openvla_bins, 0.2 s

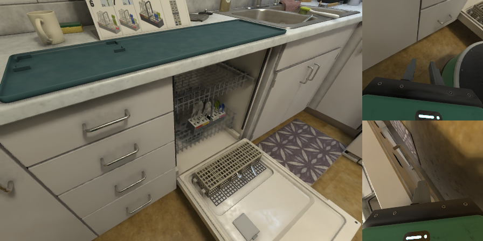R 506 694 699, 9 -43 90, -35 83 43, 0. L -436 545 437, 16 2 99, 98 13 -16, 31. Base. Head -3 41. Camera 1108, 0 -75 -66

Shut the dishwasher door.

135 101 111 131 127 130 0 128 128 128 128 128 128 72 128 128 128 128 128
